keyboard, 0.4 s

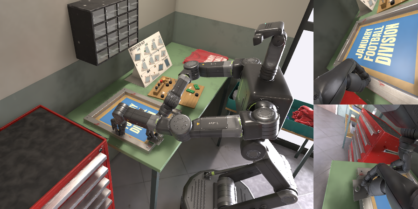R 37 918 889, 6 99 -13, -90 0 -43, 0, tips 13 51 120, 21 46 123, 3 59 126, -12 48 119, -28 52 110. L -143 935 934, 4 99 -16, 32 -16 -93, 0, tips 12 -43 123, 21 -45 123, 5 -48 124, -12 -51 122, -28 -88 110. Base. Camera 975, 3 61 79, 100 -5 0

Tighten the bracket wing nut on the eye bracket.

R> a4 s1 e17 middle 0 -1 0 little 0 -1 0
